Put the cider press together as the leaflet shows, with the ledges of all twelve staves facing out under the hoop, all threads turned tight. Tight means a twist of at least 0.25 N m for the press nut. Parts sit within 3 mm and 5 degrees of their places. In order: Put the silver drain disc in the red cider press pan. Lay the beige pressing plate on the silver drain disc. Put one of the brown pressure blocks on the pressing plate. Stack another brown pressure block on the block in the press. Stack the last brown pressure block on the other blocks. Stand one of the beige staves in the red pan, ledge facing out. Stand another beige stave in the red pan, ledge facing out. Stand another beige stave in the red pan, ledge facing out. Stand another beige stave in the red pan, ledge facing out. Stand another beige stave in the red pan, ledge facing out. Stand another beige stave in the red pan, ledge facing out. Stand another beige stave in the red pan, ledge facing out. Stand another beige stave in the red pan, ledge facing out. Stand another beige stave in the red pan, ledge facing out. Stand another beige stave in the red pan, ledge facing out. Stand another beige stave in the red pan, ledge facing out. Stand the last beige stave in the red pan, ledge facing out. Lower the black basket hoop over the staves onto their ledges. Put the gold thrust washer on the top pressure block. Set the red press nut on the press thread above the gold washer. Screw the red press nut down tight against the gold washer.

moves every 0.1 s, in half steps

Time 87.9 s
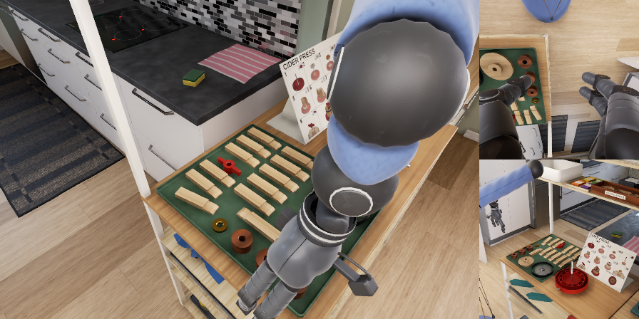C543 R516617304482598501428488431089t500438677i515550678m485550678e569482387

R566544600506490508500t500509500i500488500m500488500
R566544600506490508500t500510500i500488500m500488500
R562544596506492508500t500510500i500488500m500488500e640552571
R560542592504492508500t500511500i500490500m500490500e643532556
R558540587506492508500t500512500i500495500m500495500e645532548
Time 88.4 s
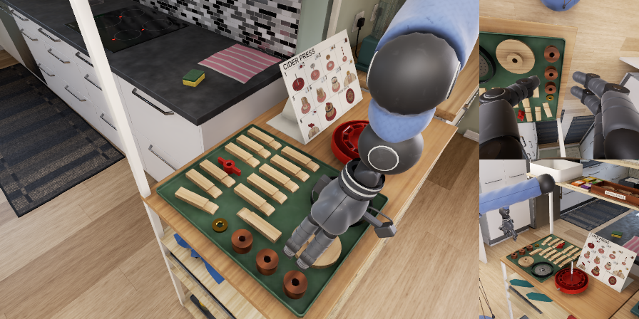C543 R532629330474596503436485425056t500454677i515533678m485533678e603494406

R556538587506492508500t500512500i500497500m500497500e659546544
R558538587506492508500t500512500e671558536
R558538587504492508500t500506499i500493499m500493499e677560524
R558538585504492508500t500504500i500499500m500499500e678558512
R556540585506490508500t500502500e672558500
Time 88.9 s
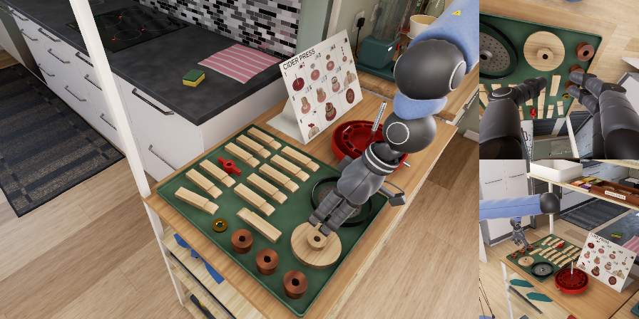C543 R547639354466594504443483420039t500467676i515528678m485528678e645507413

R556540585506490508500e666558488
R558540587506492508500e669550476
R560540594506492510500e665548466
R562542596506492510500e657548458
R564544598506490510500e643546454
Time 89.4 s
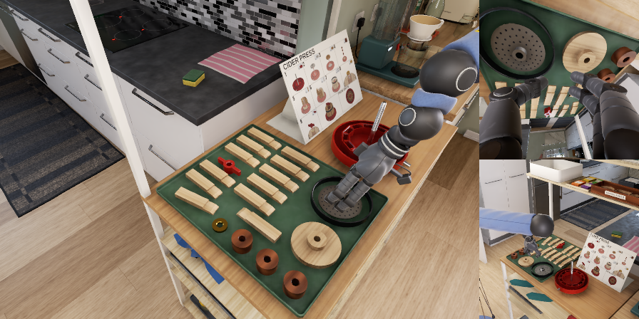C543 R562651379459591505451483415040t500468677i515530678m485530678e685520407

R560548594506490510500e621540453
R554552585506492510500
R537552557506496506500
R517550524e532548485
R502530504e516538492
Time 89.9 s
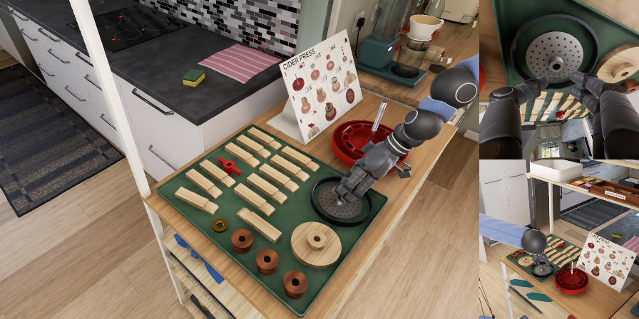C543 R572663394454588506456483412040t500468677i515530678m485530678e704530399

R500510498
R498496496
hold
hold
hold
R498496496
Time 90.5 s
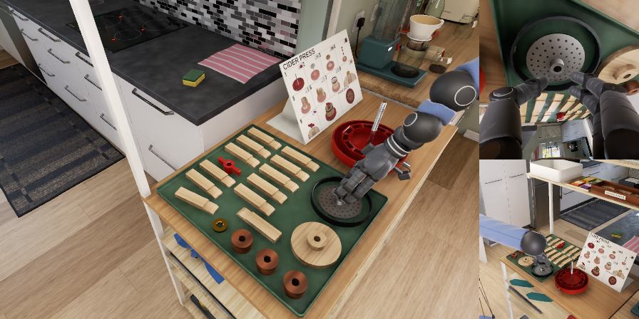C543 R572665395454588507456483412040t500468677i515530678m485530678e705532399

R496494496
R496494496
hold
hold
R498508498500498500500
R498520500e506526496
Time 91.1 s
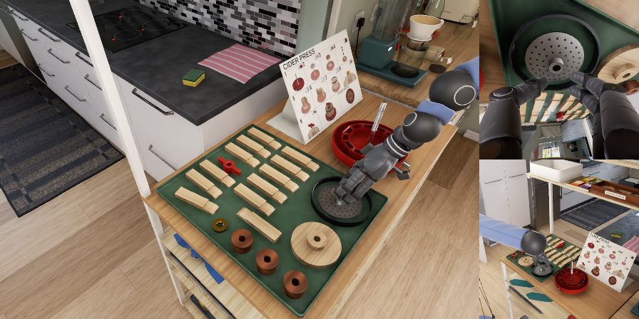C543 R571665394453588506456483412040t500468677i515530678m485530678e705532399

R498532500e508540494
R500536498
R500532498
R500522498
hold
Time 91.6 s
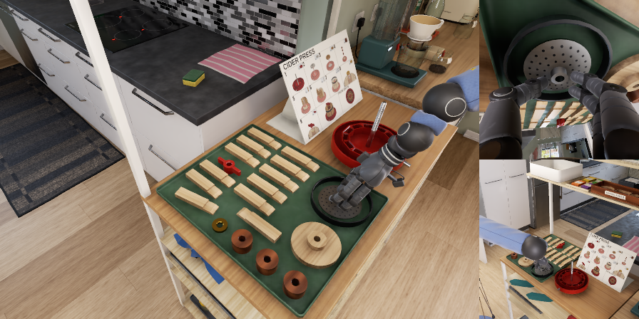C543 R571673395453588506457484411038t500469676i515530678m485530678e704539399

R500508494
Rt500498501
hold
Rt500497501
R500504494t500497502
R500502494t500501501i500496500m500496500
Rt500503501i500495500m500495500
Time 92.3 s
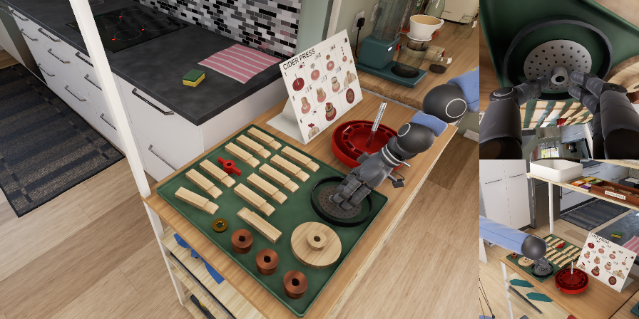C543 R571673395454588507457485411037t500470676i515529678m485529678e704539399

Rt500504500
Rt500504500i500495500m500495500
Rt500504500i500495500m500495500
Rt500504500i500500501m500495500
Rt500504501i500501500m500495500
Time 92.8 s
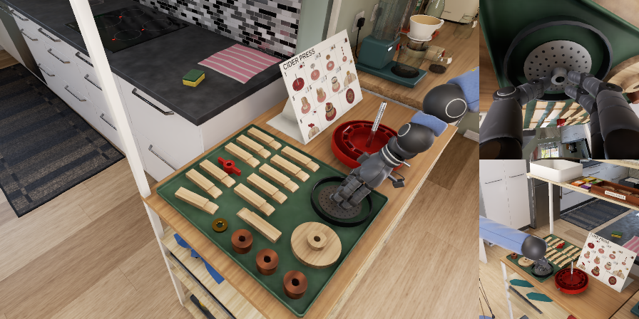C543 R571673395454588507457484411026t500474676i515525679m485522678e704539399

Rm500495500
Rt500504500m500495500
R498502496t500505500m500495500
Rt500505500m500495500
Rt500505500m500495500
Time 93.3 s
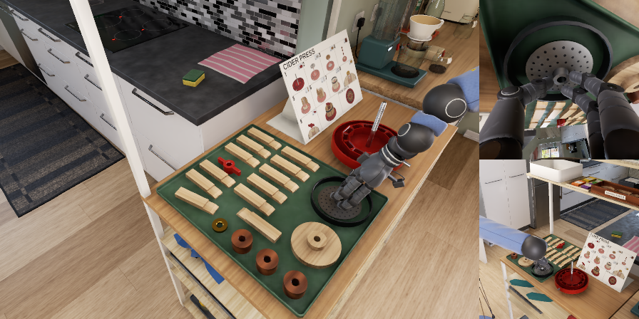C543 R571673395454588507457484411019t500479677i515527679m485514678e704539399

Rt500499500m500495500
Rm500495500
Rt500501500i500498499m500498500
Rt500512496i500490497m500493497
Rt500523490i500481493m500485492
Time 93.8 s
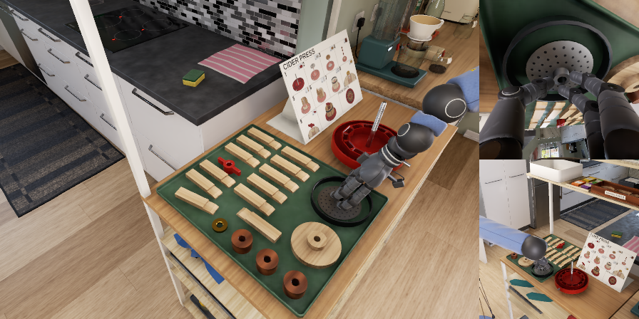C543 R571673395454588506457484411014t500481676i515527678m485508678e704539399

Rt500530484i500473490m500480489
Rt500527486
Ri500471490m500492496
hold
hold
Ri500470489m500493496
hold
hold
R500496498
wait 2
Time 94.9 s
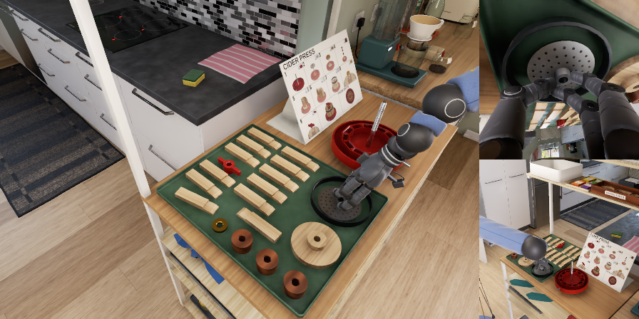C543 R571673395453588506457483412004t500485675i515528678m485496671e704539399

R500498498
R500494498
R500476498
R500452500
R510424514t500522489i500472490m500495497
R521404529t500519491i500474491m500497498e549452477
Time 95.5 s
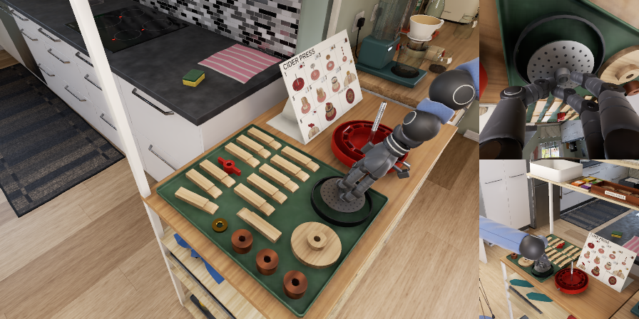C543 R573663397453588506457483412004t500485675i515528678m485496671e708536397

R533394549t500522489i500472490m500495497e559448469
R539394561t500525488i500470489m500493496e561454465
R542396567e557462463
R542398569e553464463
R542400569t500525487i500469488m500492496e549468465
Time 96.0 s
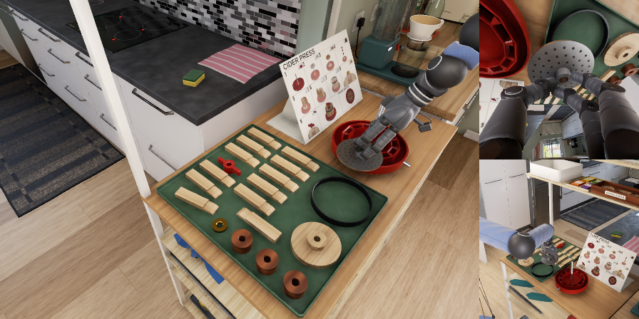C543 R583637414453588506457483411004t500486675i515529679m485496671e722524388

R544402571e545474467
R548404573e539480469
R550410577e529484475
R556428587e527488479
R562448596e518490484
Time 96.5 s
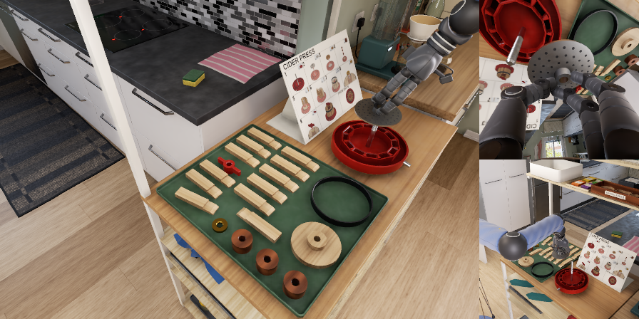C543 R597617435453588506457483411004t500486675i515529679m485495672e731519381

R564476596e508496492
R558494587500502500500
R543512561
R525522533
R508514510
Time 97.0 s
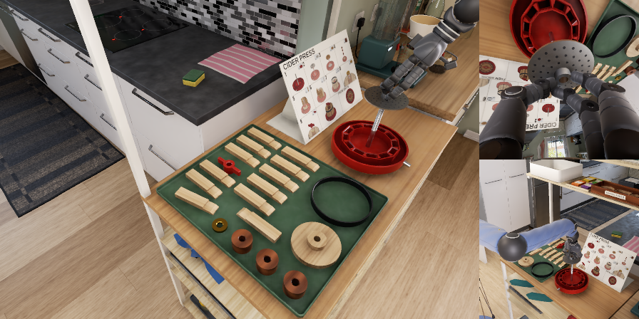C543 R608619452453588506457483412004t500486675i515529679m485495672e733519380

R500502500
R498494496
hold
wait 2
R500496498
R500498498498500500500
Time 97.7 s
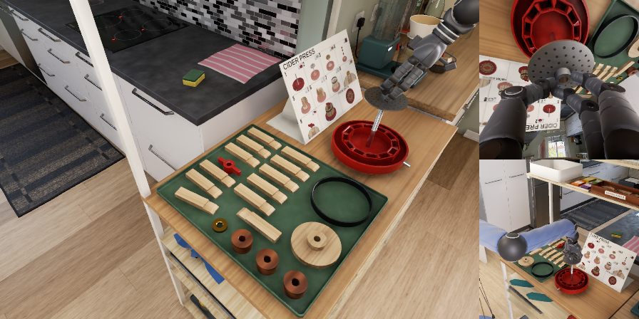C543 R608619453453588506456483412004t500486675i515529679m485495672e732520380

R500500498496500500500
R500502500496500498500t500524488i500468488
R500502500496500498500
R500502500
R500502500498500500500
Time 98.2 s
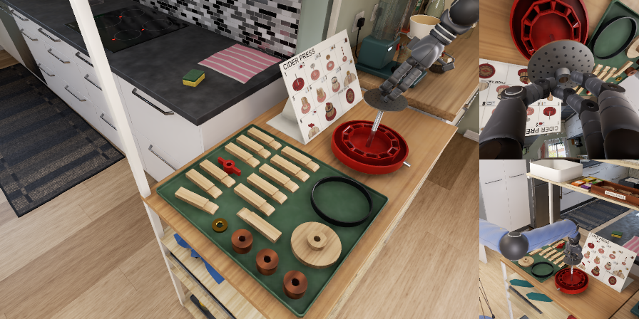C543 R609621453454589503456481412004t500486675i515529679m485495672e731519382

R500504498
R498504496
R500506496
R500504496
R500504496
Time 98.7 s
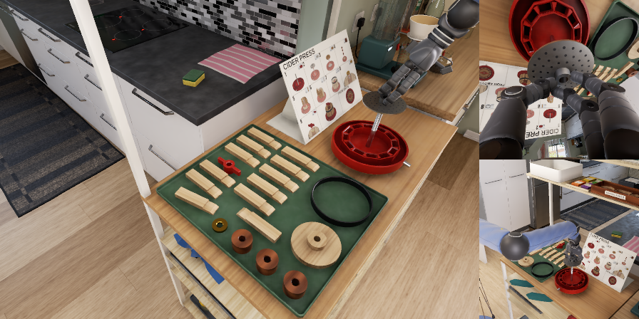C543 R609624453454589503456480412004t500486675i515529679m485495672e730520382

R500504496
R500506498
R500504498
hold
hold
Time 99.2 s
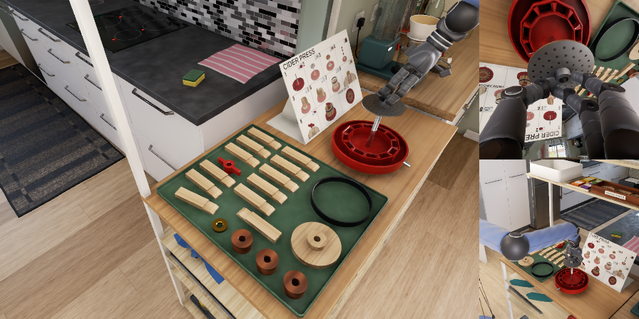C543 R609626453454589503456480412004t500486675i515529679m485495672e730521382

Ri500467487
hold
R498506498
R498524498
R500548498
R500568498
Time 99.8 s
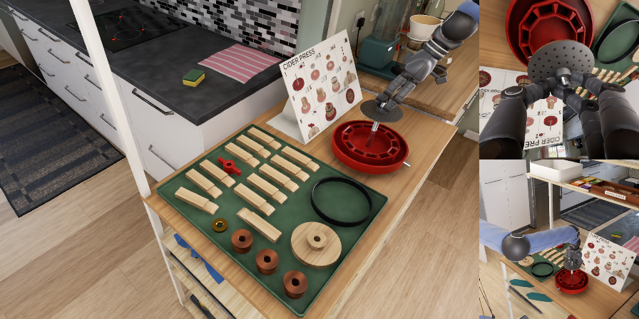C543 R609633453454589503456480412004t500486675i515529679m485495672e729522383

R500580498e482514516
R502588496
R502594498m500488494
R504590498
R504584498
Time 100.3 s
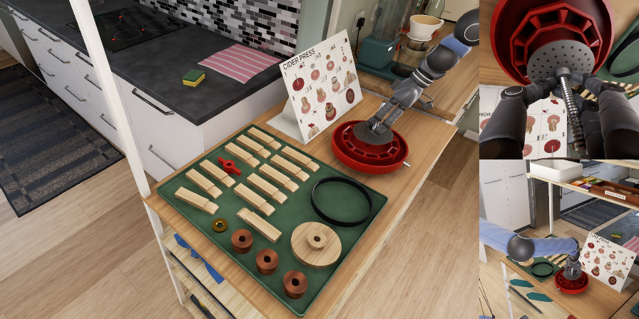C543 R608655453455589503456481412005t500486675i515529678m485497672e723527387

R504578500
R504564500e480522514
R504542500e484514512
R504522498
R504508498
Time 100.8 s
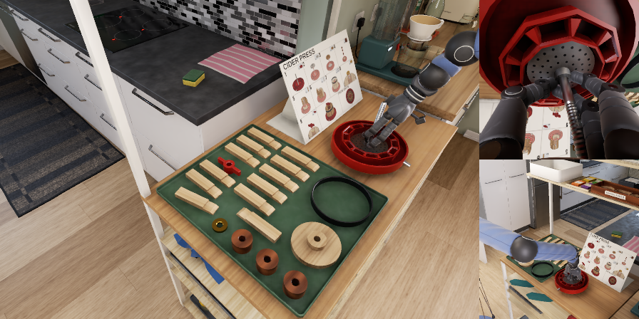C543 R608666453455589504456481412005t500486675i515529678m485497672e720531390

Rt500523489m500488493
hold
hold
R500494498500500500500
hold
R500496498
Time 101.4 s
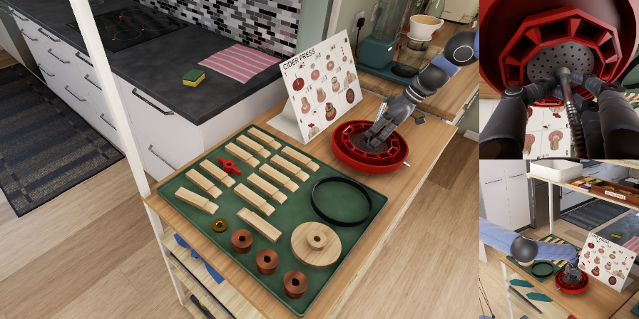C543 R608667453455589504456482412005t500486675i515528678m485497671e719531390

hold
R500494496500500500500
hold
hold
hold
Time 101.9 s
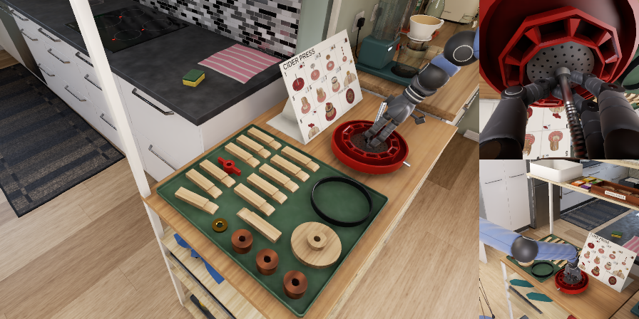C543 R608667453456590504456482412004t500485676i515528678m485496671e719531390

R500494496500500500500
hold
hold
hold
R500496498t500519491i500474490m500491495
Rt500507497i500490497m500497498
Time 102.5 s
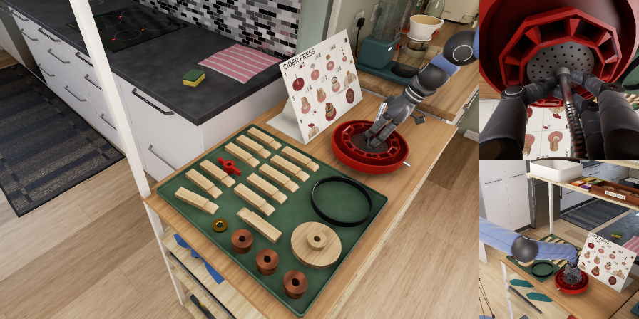C543 R608667453457590504456483412005t500485676i515528678m485496671e719531390

Rt500499500i500501500m500501500
Rt500498500i500502500m500502500
Rt500497500i500503500m500503500
R500496496t500497500i500503500m500504500
Rt500488500i500510499m500525504
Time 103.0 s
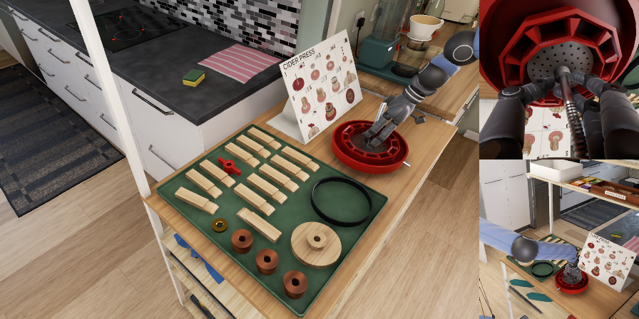C543 R608666453456590504456483412012t500481676i515532679m485500672e719531390

Rt500485500i500510499m500533505
Ri500505500m500527505
Ri500499500
Ri500495500
R502482498498500504500t500498501i500493500
